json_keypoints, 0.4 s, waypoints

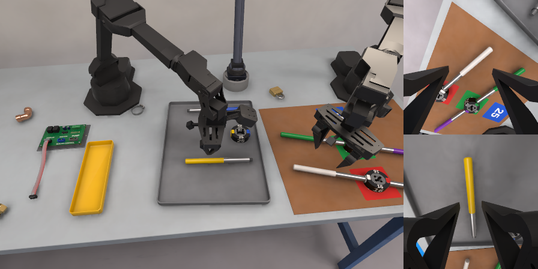R 379 -114 75, 1 0 -100, -100 1 -1, 33. L 446 182 119, -3 -5 -100, -86 -51 5, 66. Camera 839 -132 647, -67 -1 -75, 2 100 -2
{"right": {"points": [378.1, -113.6, 195.3, 405.6, -114.3, 75.5, 352.6, -113.6, 75.1]}, "left": {"points": [448.7, 187.4, 238.8, 408.6, 159.9, 121.0, 482.5, 203.8, 117.0]}}

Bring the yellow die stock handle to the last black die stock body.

{"right": {"points": [381.2, -117.5, 190.1, 409.0, -118.8, 70.4, 356.0, -117.9, 69.8]}, "left": {"points": [448.8, 187.3, 238.9, 408.7, 159.8, 121.0, 482.5, 203.7, 117.0]}}
